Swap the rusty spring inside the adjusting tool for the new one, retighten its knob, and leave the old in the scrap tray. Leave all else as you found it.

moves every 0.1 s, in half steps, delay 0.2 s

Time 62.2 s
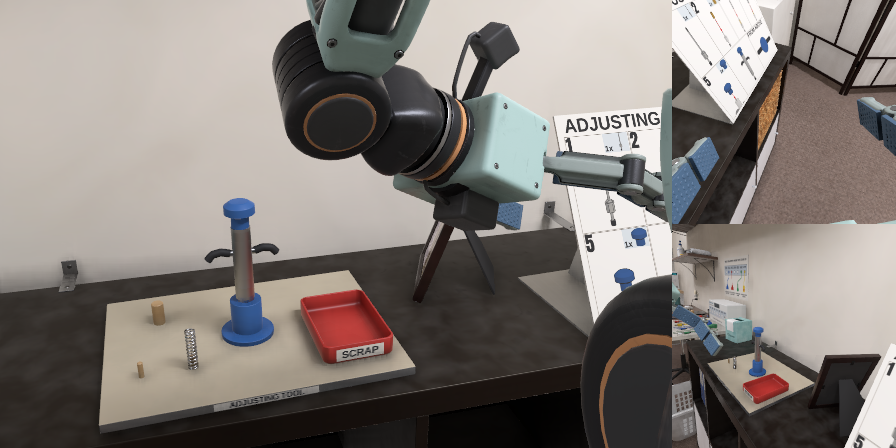C522 R553552381578547542560466427138e530447312

hold
R500500502
R494504509501498502500
R487508519501494506500
R478512532502490509500
R471514544503486511500e491502502
R460518556504484515500e485502501
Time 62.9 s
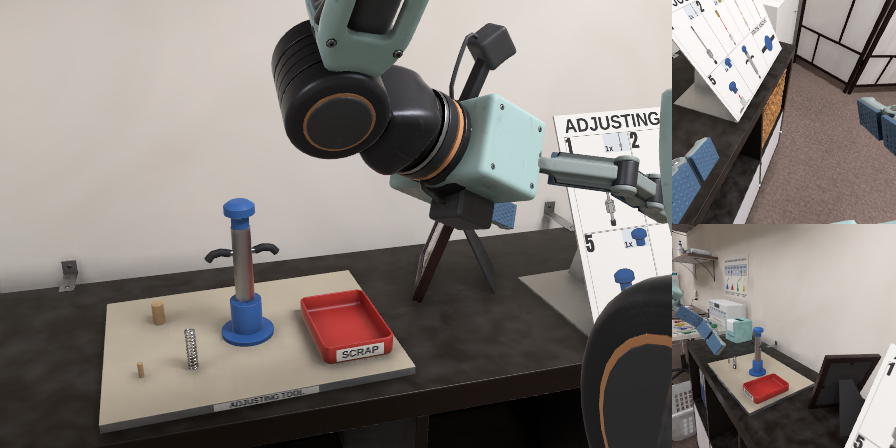C522 R551553383576548544562467429138e530448312

R449516566506480518500e487502501
R441516572505474520500e487502501
R433514578505470522500e485502501
R423510580505468522500e482502500
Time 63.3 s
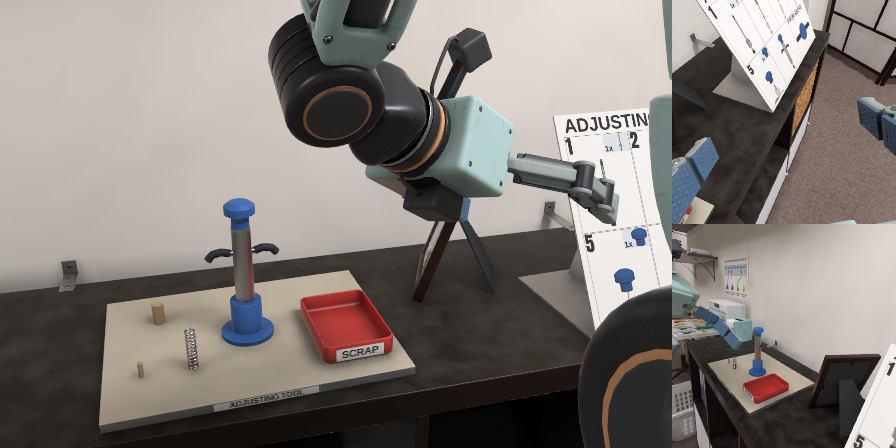C522 R543557395565554553573476436138e527448314

R415504580505464522500e480502499
R409496577503462519500e481502495
R404490571502460519500e479504493
R402484563502458517500e478504490
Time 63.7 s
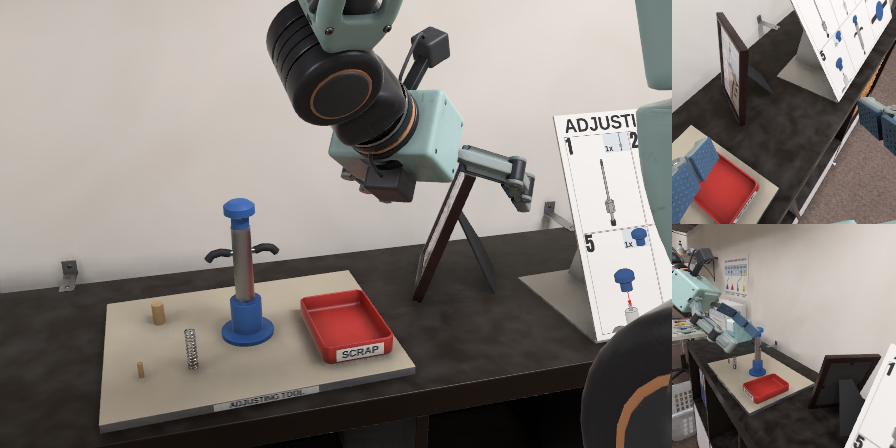C522 R526559412542560568588490454138e523449315

R403478552501456515500e476502488
R408474539498456510500e477502486
R410468530496458507500e478502482
R418466515497460505500e480502481
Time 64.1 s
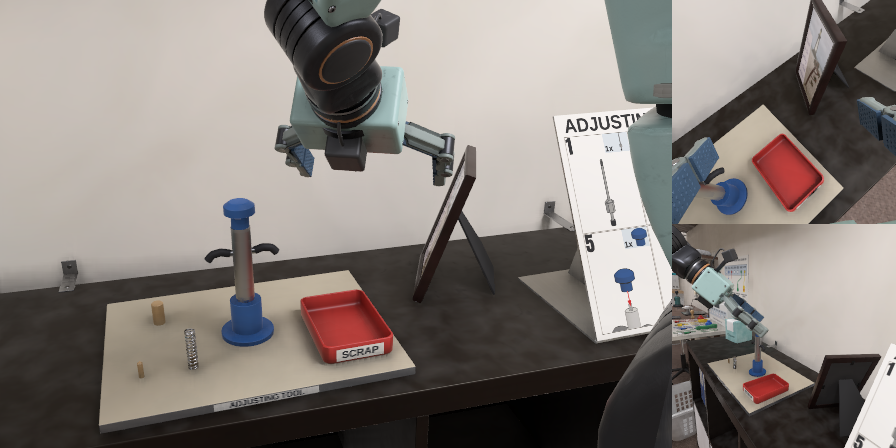C522 R506556426513563576598501482138e517450313

R427464505495462503500
R437466495494466499500
R447464491493468496500
R458468486493472496500
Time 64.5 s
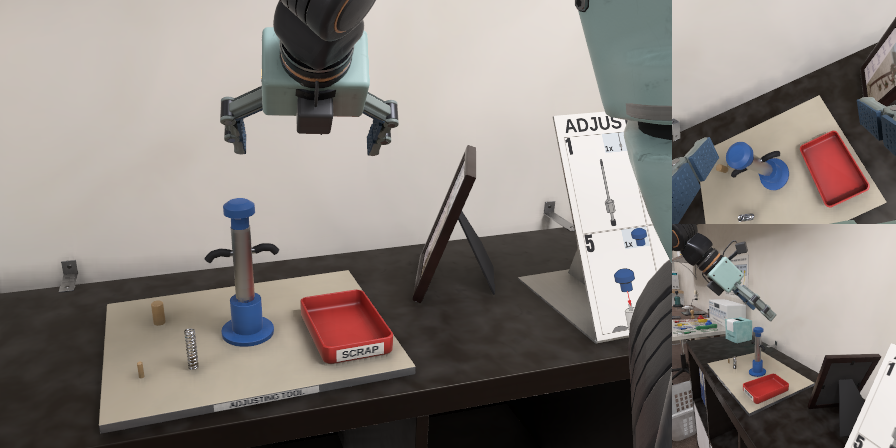C522 R488550430488566574599504512138e511451309

R467470482493476496500e496498483
R476474482495480495500e492500482
R480478483495482495500e492500484
R487484485495488497500e495500488
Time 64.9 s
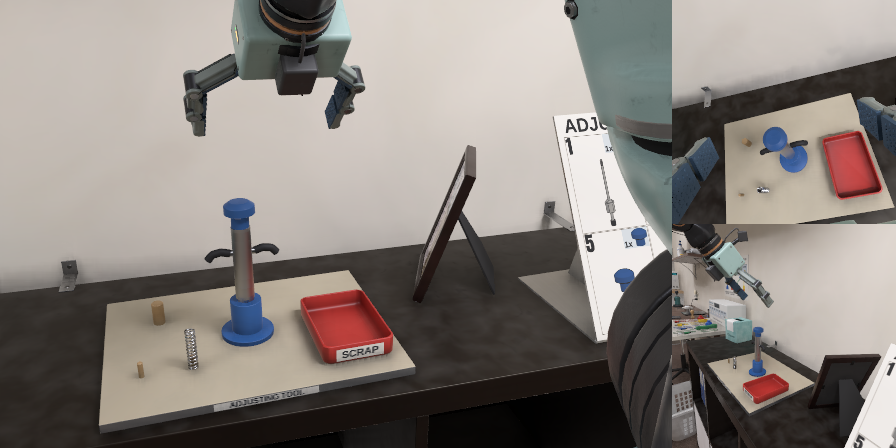C522 R478542427475571566594502533138e509451305

R494486490497492497500e496500491
R496494493499494498500e497502495
Re499500498
R500500500
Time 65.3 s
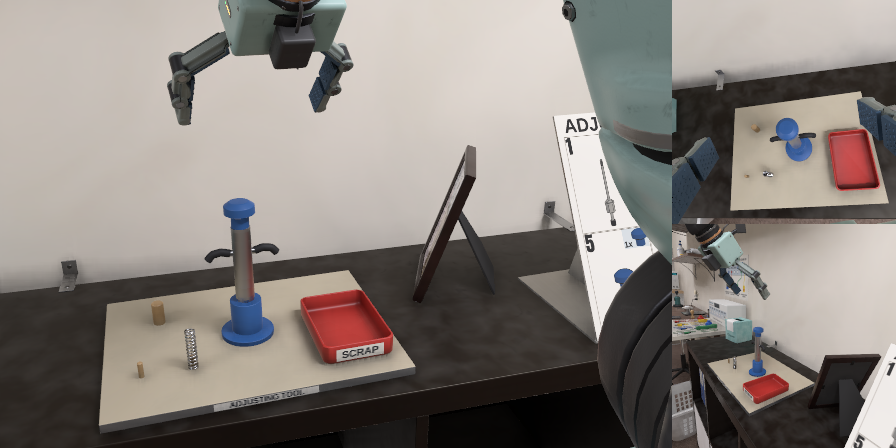C522 R475538424471574561591500542138e507451302

hold
hold
R499502504496500499460
R499508506491500496460
R495514511485500492460
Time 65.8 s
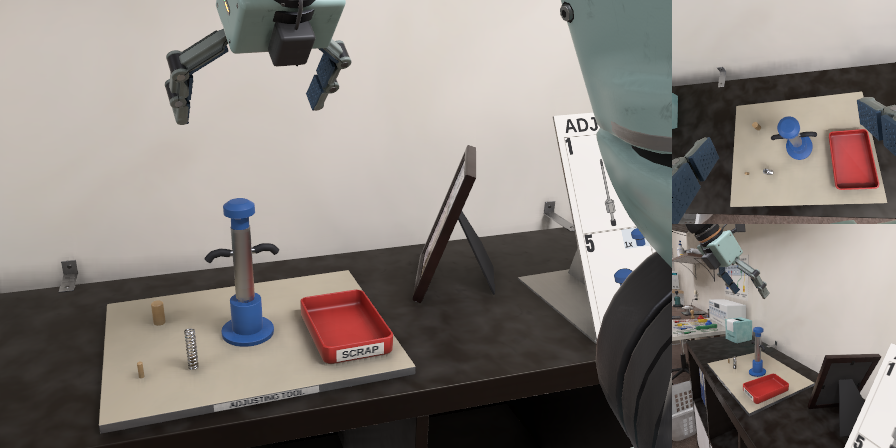C522 R475538423471574560590500544138e507451301

R492520515480500491460
R490526516474500488460
R489530518472500487460
R489530520470500487470
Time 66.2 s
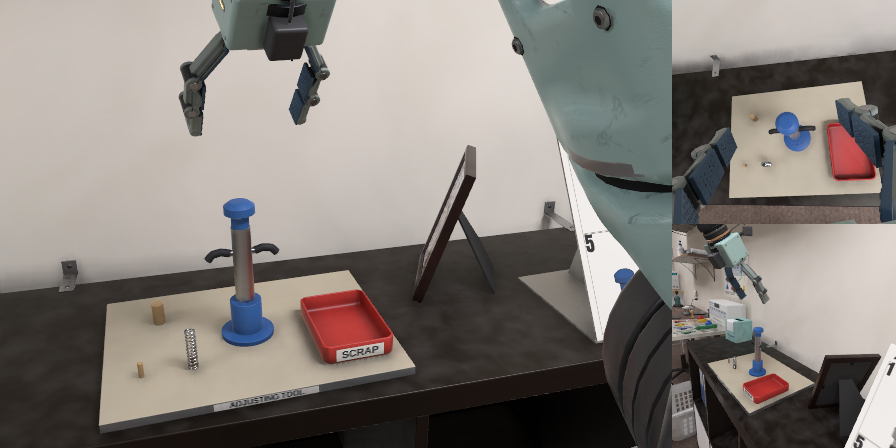C522 R474541425475582552590500544099e497456306

R491528520470500487500
R491530520471500485500
R491530518470500487500
R492530517472498487500
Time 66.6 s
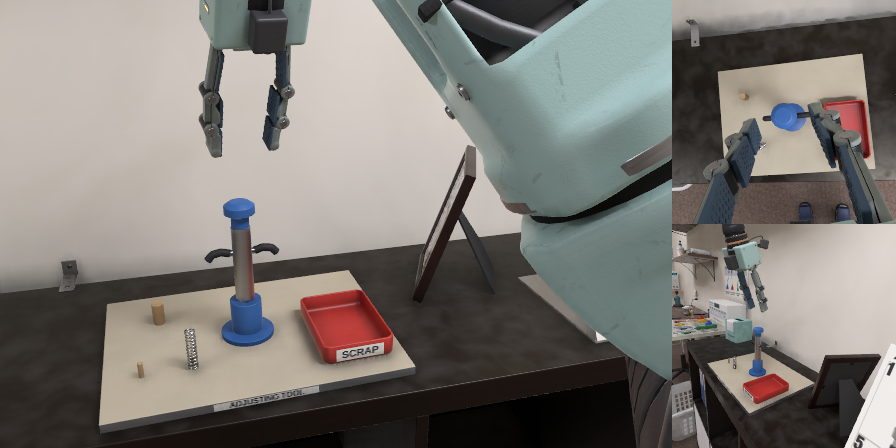C522 R472548429484593532590500543055e485467320

R495530513474498488500
R494528507478500490500
R497522503483500494500
R500516502489500495500
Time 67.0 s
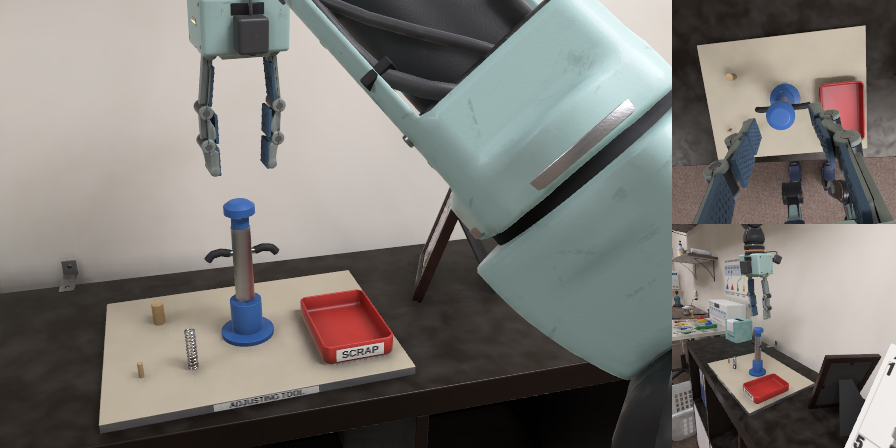C522 R471555433495599511590499544055e482481338

R500510500493500496500
R500504500496500499500
hold
hold
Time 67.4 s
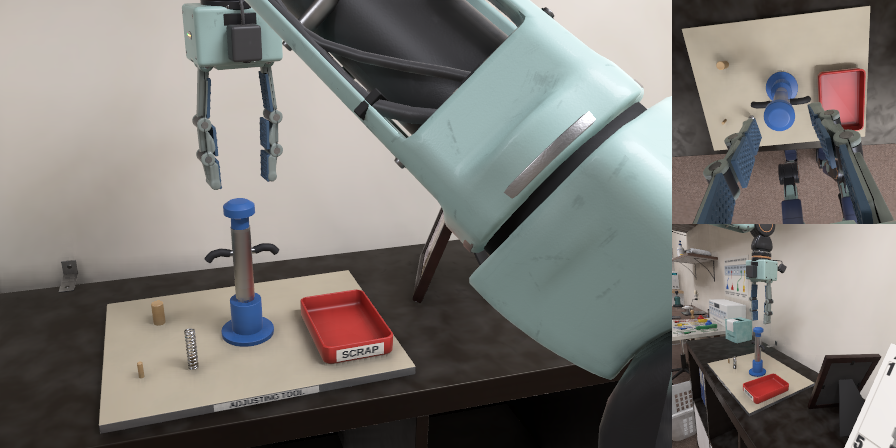C522 R470558433500600501590500543055e483488346

hold
R497512497500500500494
R494524492
R494536492
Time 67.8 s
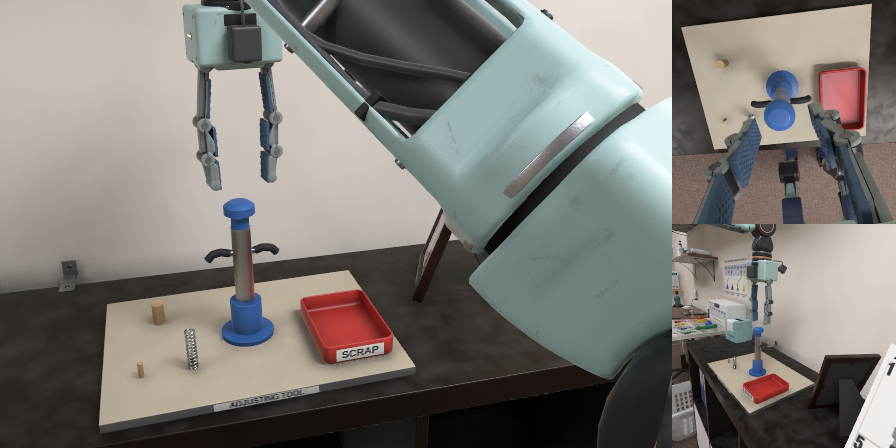C522 R470559433500600500590500543055e483488346

R497540497
R498534500
R498526500500500500482
R500514498
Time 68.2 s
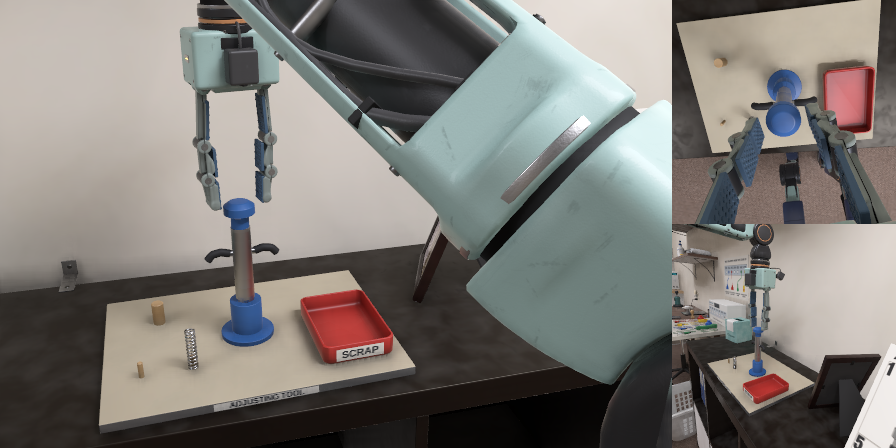C522 R469565432500600500590500543049e481489345

R500506500
hold
hold
R500502500502454500493
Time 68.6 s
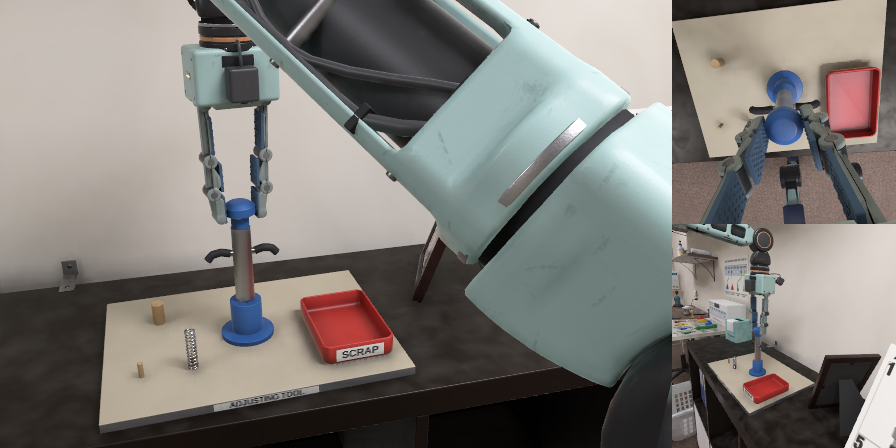C522 R469569432500600500590500543036e480490345

R500502500502406500504
R502502500500392498500
R502502500500390498500
R502502500502390500500
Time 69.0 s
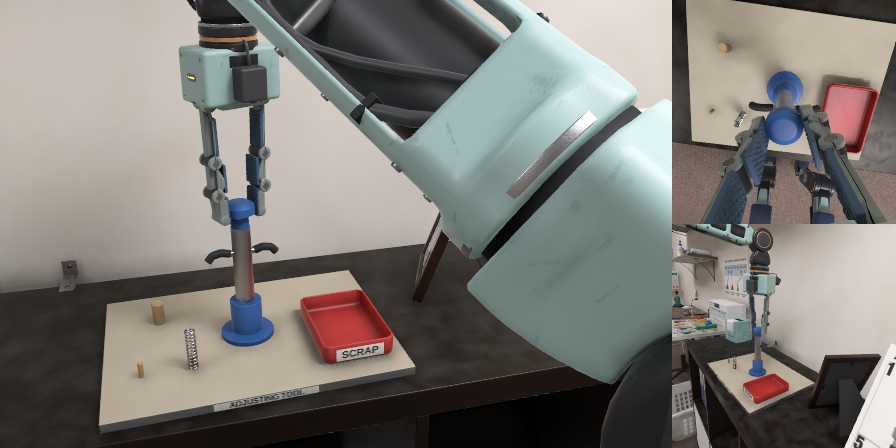C522 R469569432500600500570500571036e481489345

R502502500502388500500
R500502502502392499500
R500502502502392499500e512492503
R500502502502388500500e502498499
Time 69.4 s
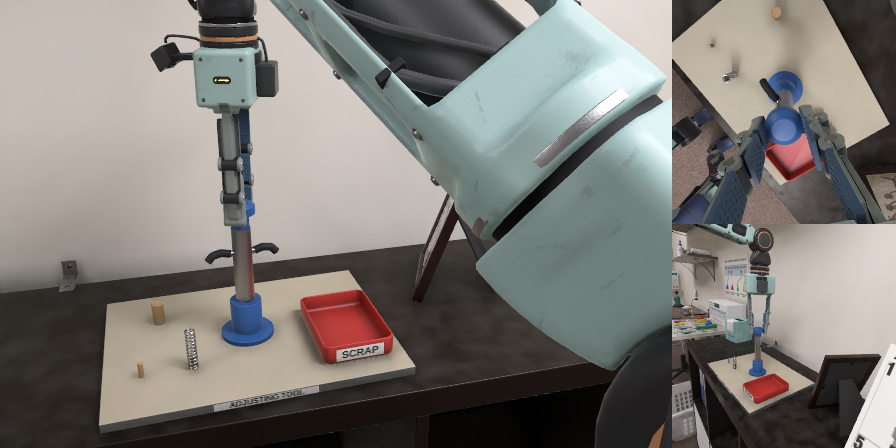C522 R469569432500600500494500600036e486485347

R500502502502392500500
R500504502502390500500
R500504502502396500500
R500504502502432500500
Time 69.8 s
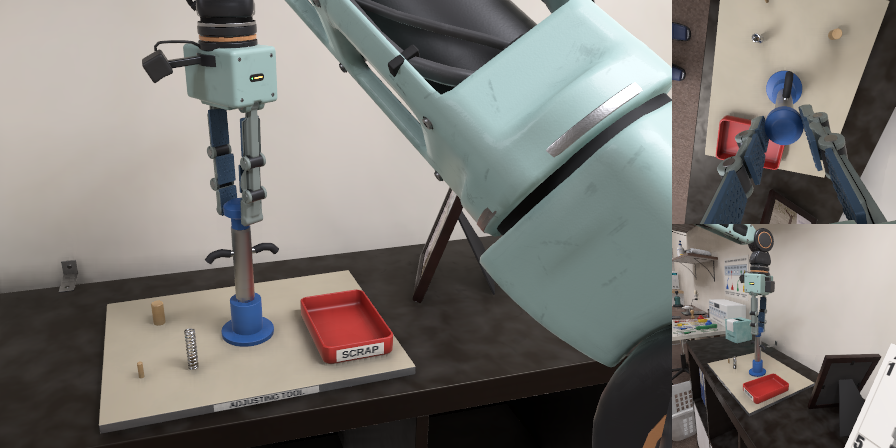C522 R469569432500600500423501563036e487484347

R500504502500474502513
R500504502500496502500
R500502500500512500500
R499498498500552500500
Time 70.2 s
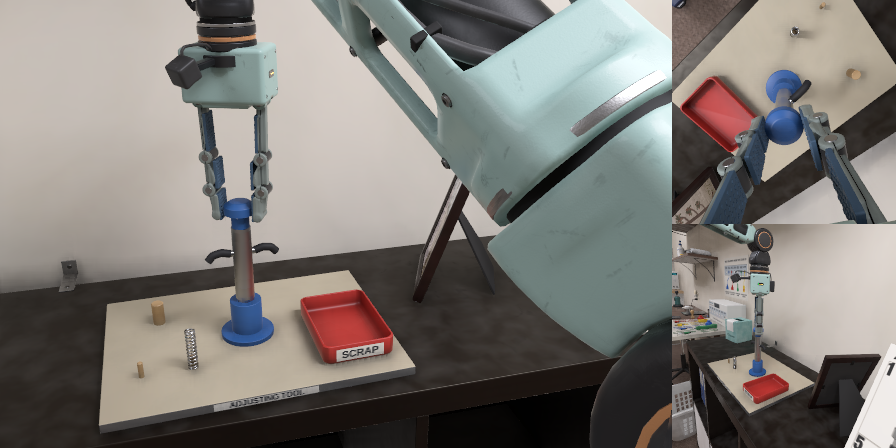C522 R469569432500600500401500516038e490483348

R498498500500590502500
R500500502500606502500
R502500500500610500500
R500500500500612500500
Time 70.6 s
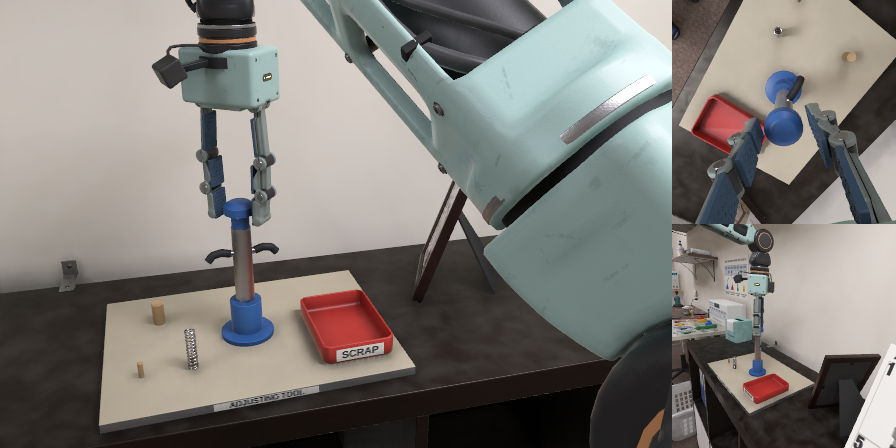C522 R469569432500600500414500550049e488484347

R500500500500612500500
R500500500498610500500
R500500500498608501500
R500500502500608500500
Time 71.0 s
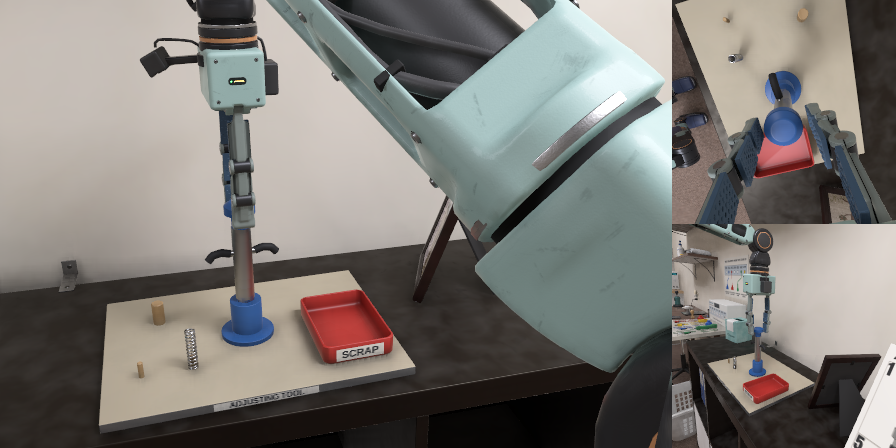C522 R469569432500600500480500598049e484486346

R502500500500608500500
R498500500500608500500
R500500500500610500500
R500500500500610502500
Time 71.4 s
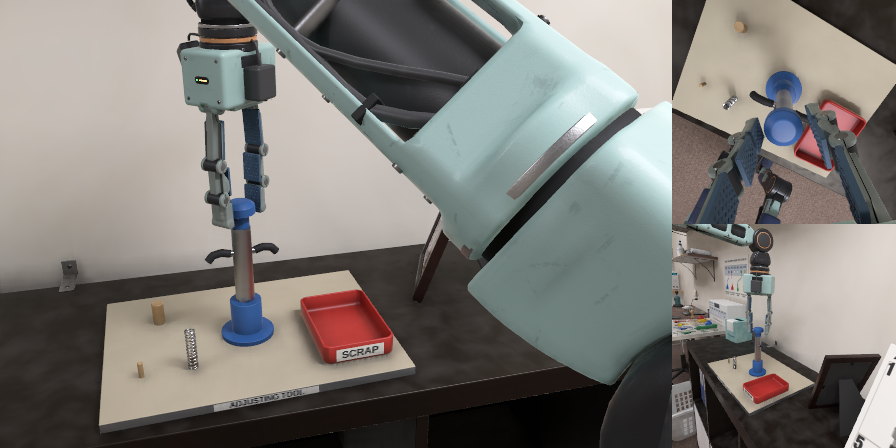C522 R469569432500600500559500581049e481490345

R500500500500610502500
R500500500498610501500e484524500
R500500502498608500500
R500500500498610500500
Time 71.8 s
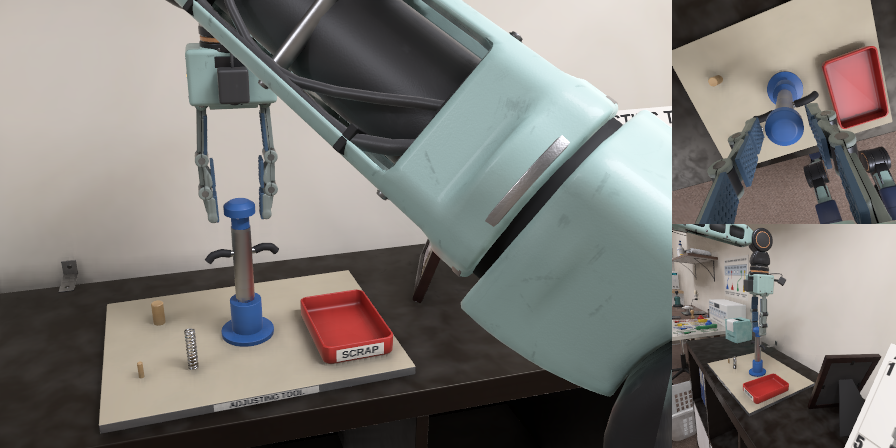C522 R469569432500600501599500510049e478493344

R500500500500608502500
R500502500500610502500
R500500500498608500500
R500500500498610500500
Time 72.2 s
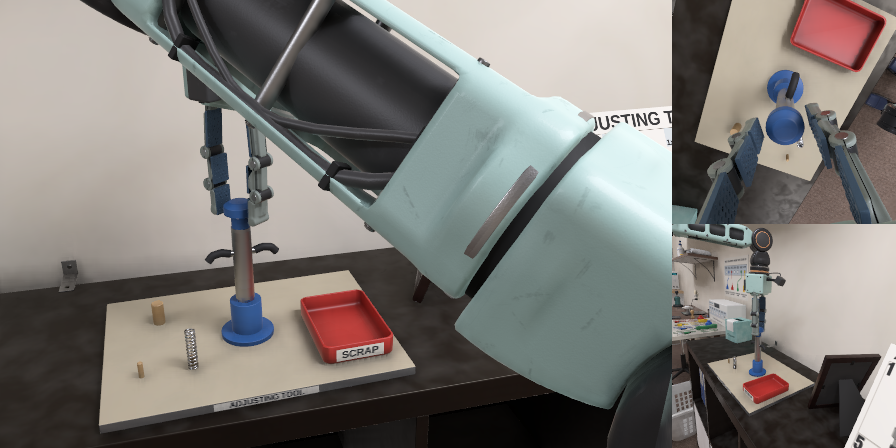C522 R469569432500600500574500433049e475497344

R500500500498612501500
R500500500500612502500
R500500500500610500500
R498500500498608501500
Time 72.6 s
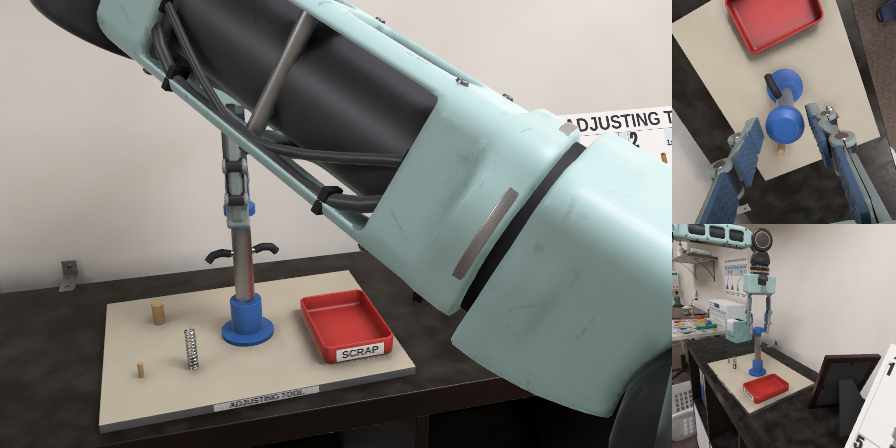C522 R469569432500600500500500400049e473501344

R500500500498610501500
R501502502498610500500
R498500500500602502500
R500500500500566500500
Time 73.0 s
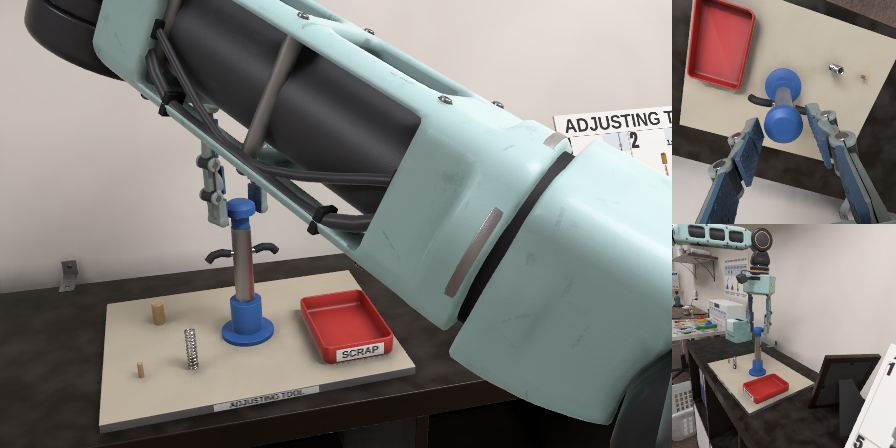C522 R469569432500600500426500433049e471503344

R502500500500526500481
R502500500500504500500
R500500500500488500500
R500500500500450500500e500500500
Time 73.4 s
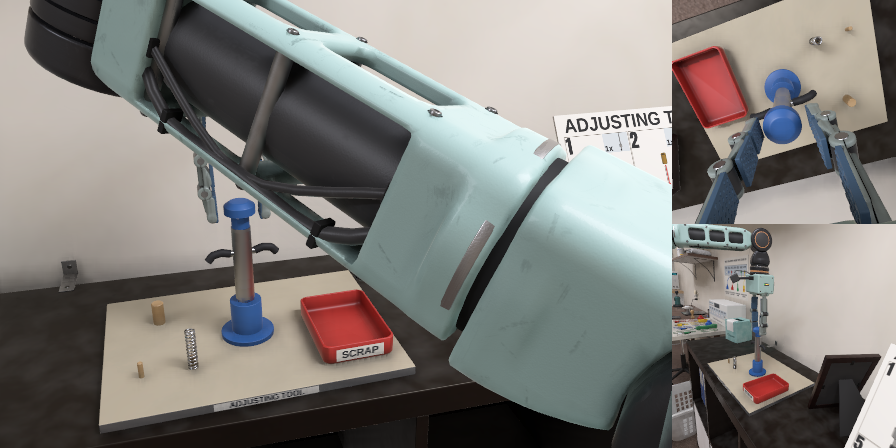C522 R469569432500600500402500478049e471505344

R500500500500410500500
R500500500502394500500
R500500500502390500493
R500502500500390498504
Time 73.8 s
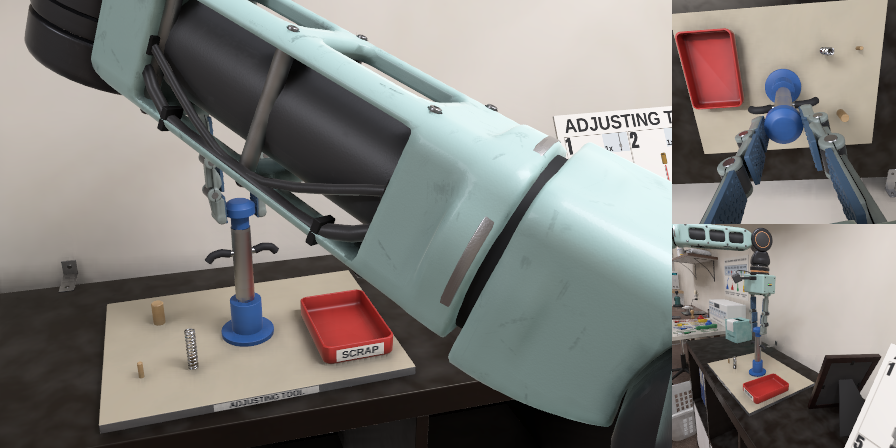C522 R469569432500600500417500445036e471504345

R500502500502388499500
R501502502502392499500
R501502502502392499500
R501502502502390499500
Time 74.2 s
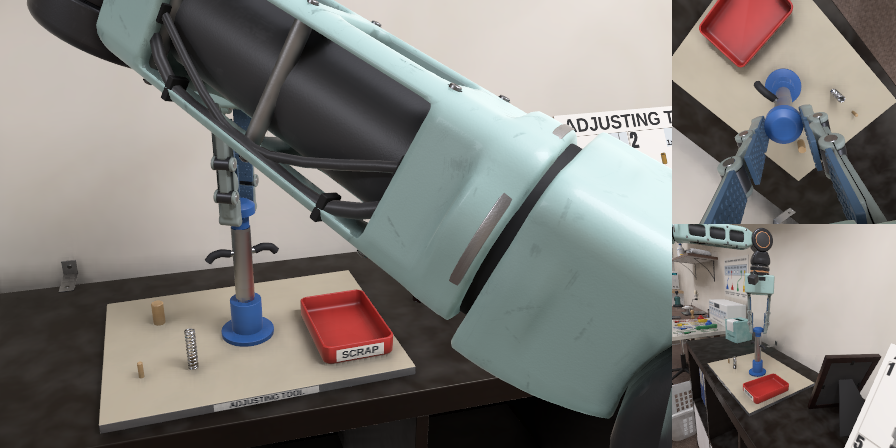C522 R469569432500600499486499401036e473501345

R501502502504390501500
R501502502504392501500e503488495
R500502502504390501500
R500502502502390500500
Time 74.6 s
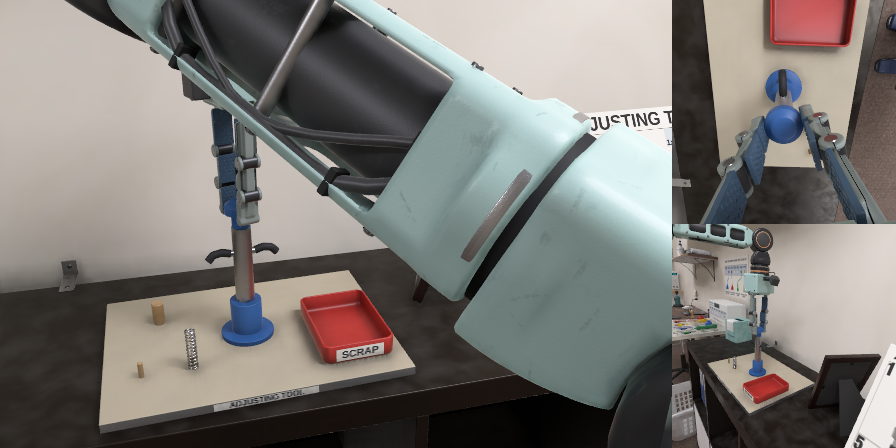C522 R469569432500600499564499423036e475497345

R498502501502392500500
R498502501502390500500
R498502501502390500500
R500502500500390500500
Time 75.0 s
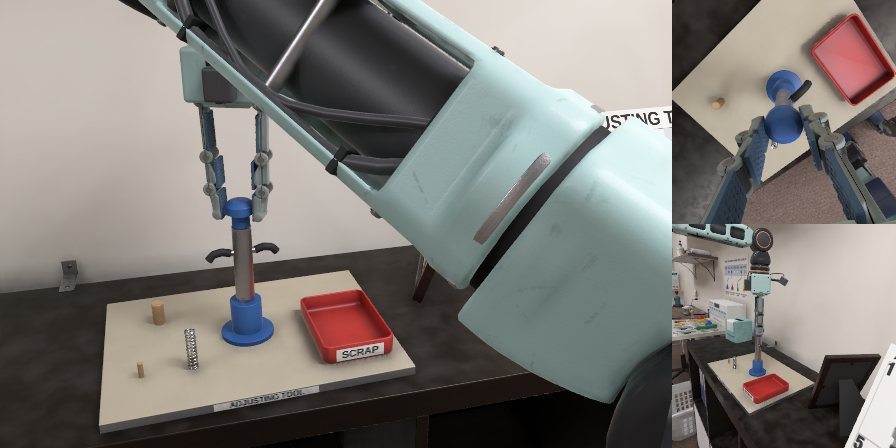C522 R469569432500600500600500495036e477495345

R500502500500390500500
R500502500502388500500
R500504500502392500500
R500504500502392499500
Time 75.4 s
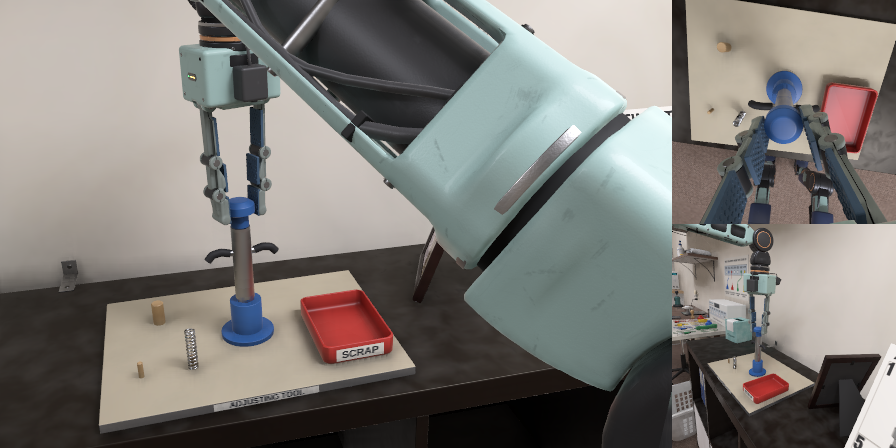C522 R469569432500600500570500571036e480491345

R500504502500388498500
R500504502500388498500
R500504500502390500500
R500504500502392500500
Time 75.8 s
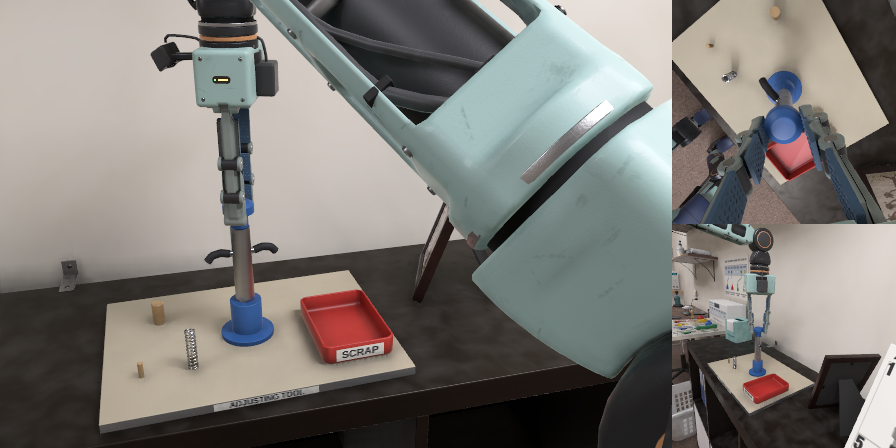C522 R469569432500600500494500600036e484487346

R500504500502390500500
R500504500500390500500
R500504500500396500500
R500504500500438500500
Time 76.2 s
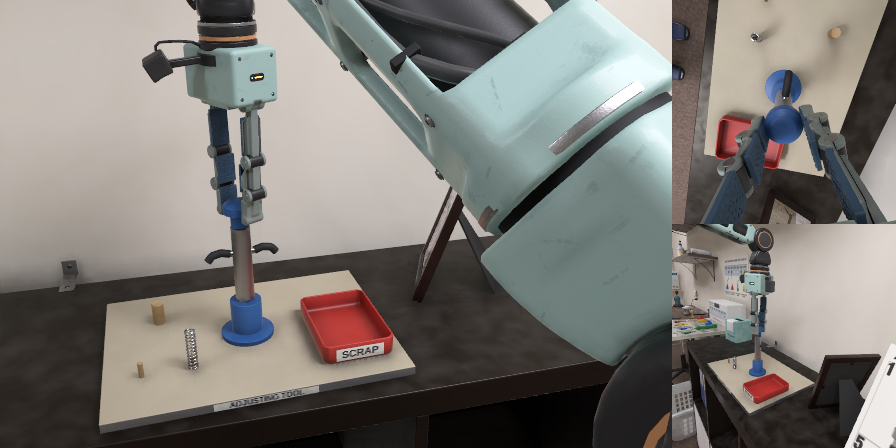C522 R469569432500600500423500563036e488484347

R500504500500480500500
hold
hold
R500504498500502500513
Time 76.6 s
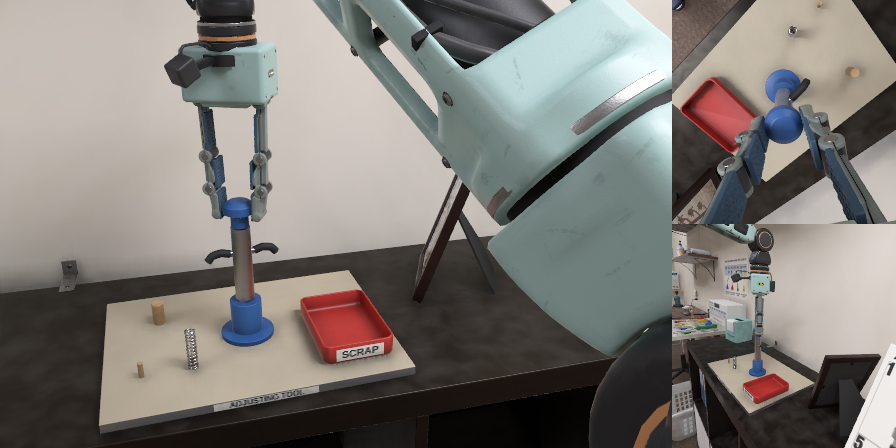C522 R469569432500600500402500519036e490483348

R500504498500510500500
R500504500500548502500
R500500500500588502500e479512493
R500498500500606500500
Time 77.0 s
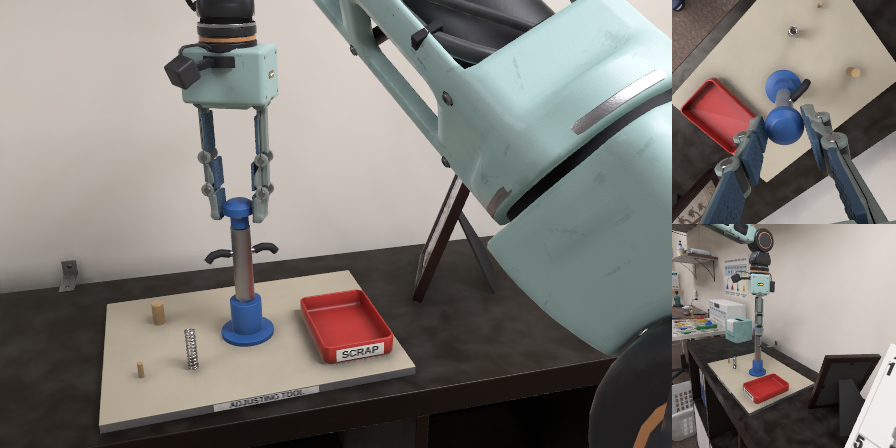C522 R469569432500600500402500521044e490482348

R498500500500610500500
R500500502498610500500
R502500500498610501500
R500500500500608502500
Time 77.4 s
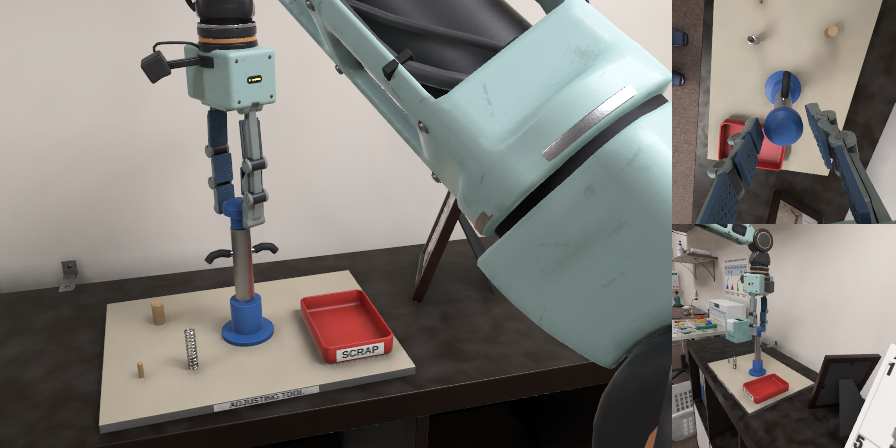C522 R469569432500600500441500581049e486485346

R500500500500610500500
R500500500500612500500
R500502500500612500500
R500500500498608501500
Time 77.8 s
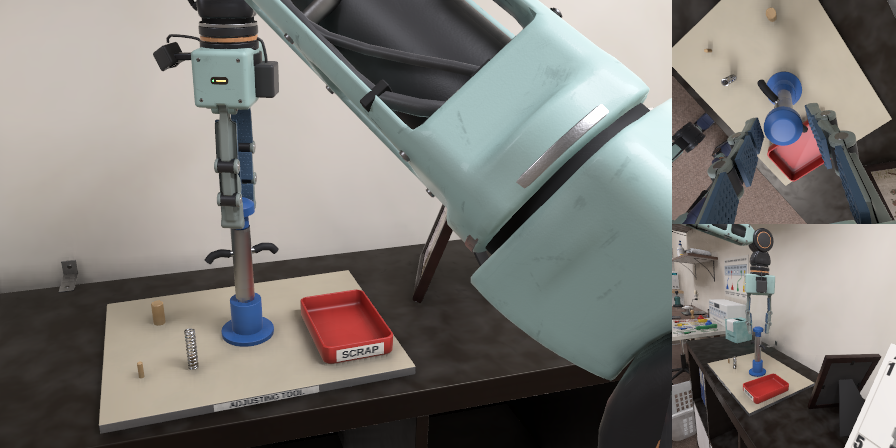C522 R469569432500600500520500598049e482488346

R500500500498608501500
R500500502500608500500
R498500500500608500500
R500500500498610500500
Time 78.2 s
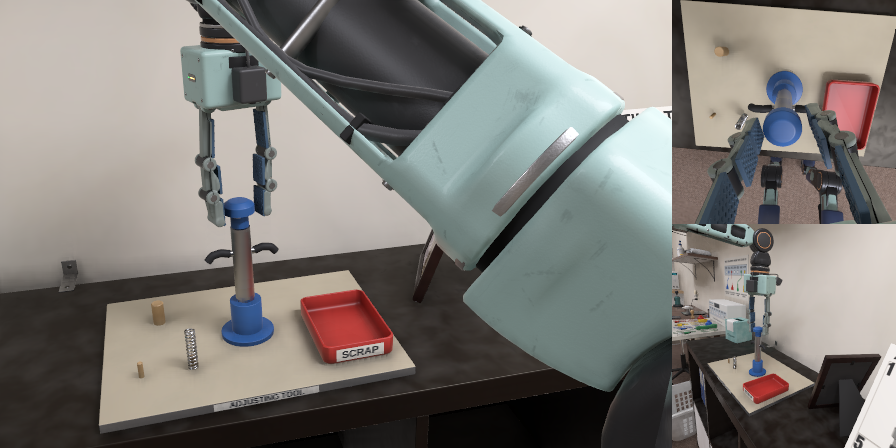C522 R469569432500600500587501550049e479492345

R500500500498608501500
R498502500500608502500
R500500500500608500500
R502500500498612500500
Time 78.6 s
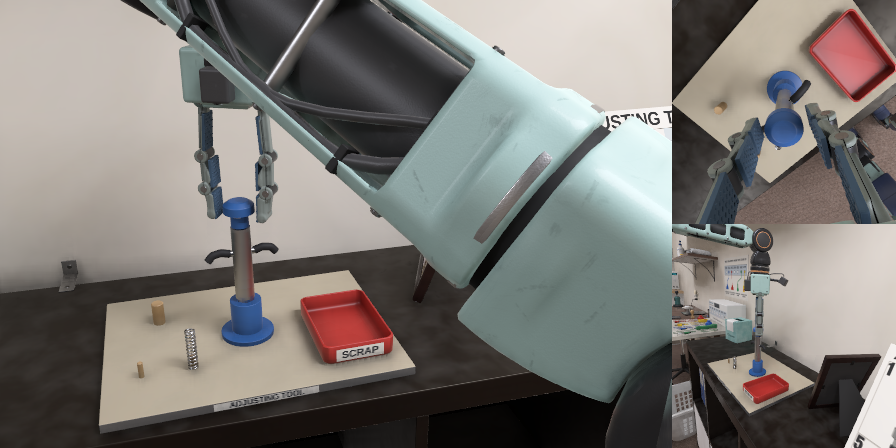C522 R469569432500600500595500469049e476495345

R500500500498610501500
R500500500500610502500e487520501
R500500500498608500500
R500500500498610500500
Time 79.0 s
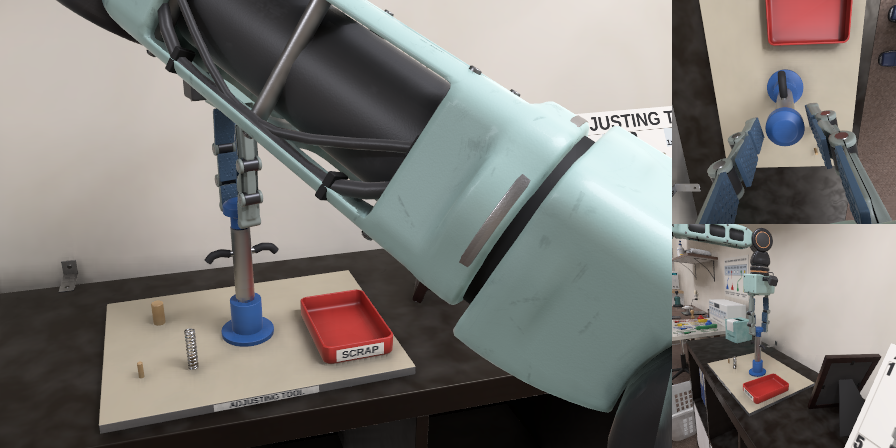C522 R469569432500600500541500409049e474498344

R500500500500610502500
R500500500500610502500
R500502500498608501500
R500502502498608501500
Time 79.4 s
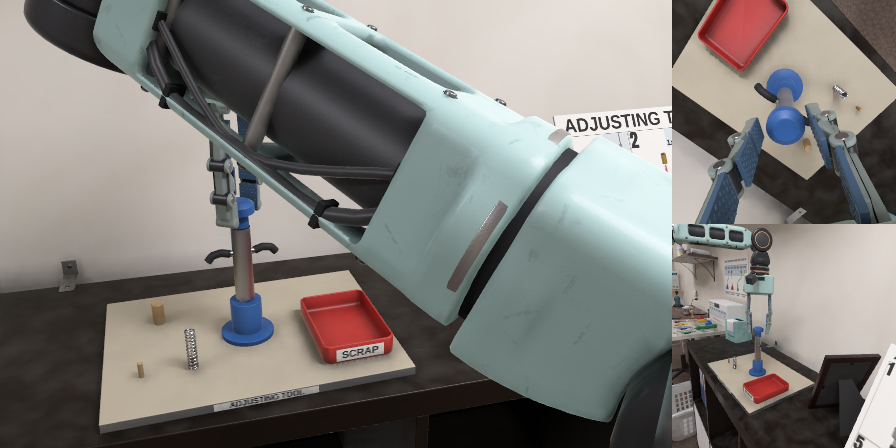C522 R469569432500600500459500409049e472502344

R500498500498602500500
R500500500500566500500
R500502500500526500481
hold
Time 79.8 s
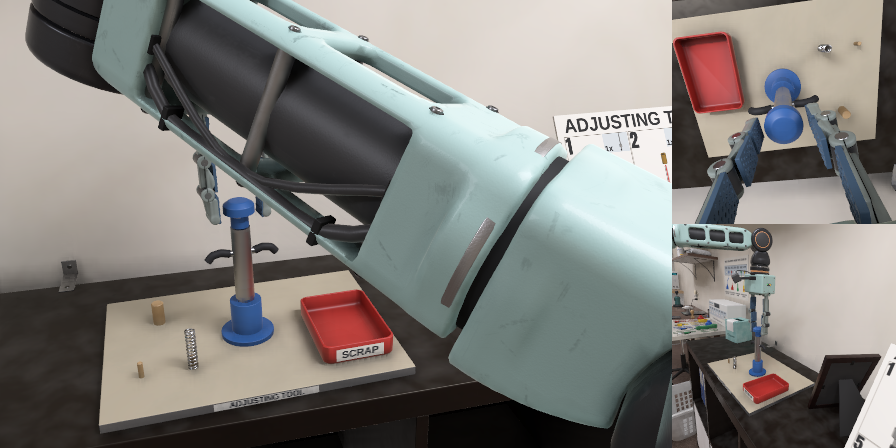C522 R469569432500600500406500467049e471505345

R502498500500488500500
R502500500500448500500
R500500500500410500500e504494501
R500500500502394500500
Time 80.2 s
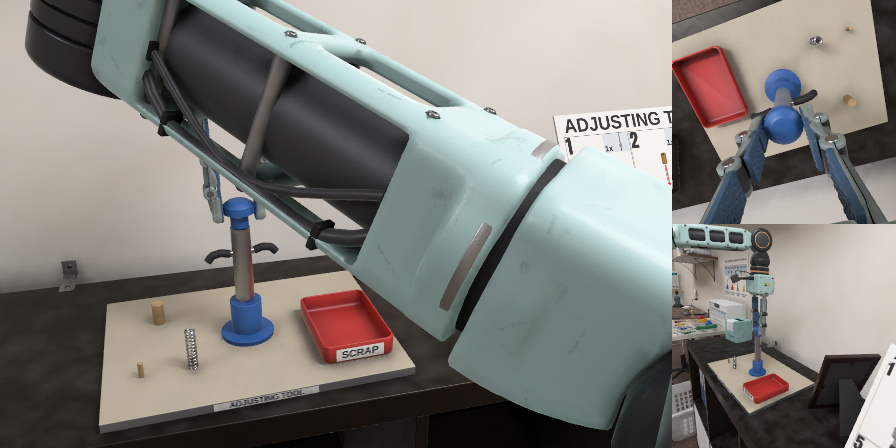C522 R469569432500600500403500475036e471505344

R500500500502392499493
R502500500502390499504
R502500500502388499500
R501500502502390499500
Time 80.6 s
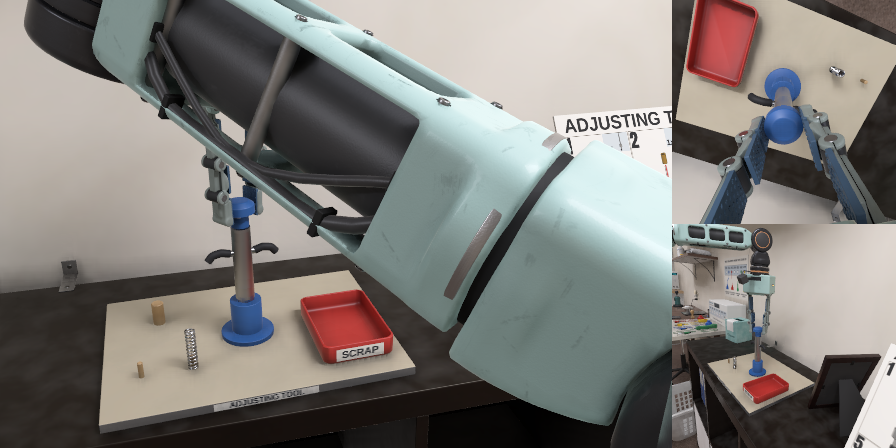C522 R469569432499600500446500416036e472503344

R501500502502388499500
R501500502504392499500
R500500502504392499500
R500500502504392501500e503488495
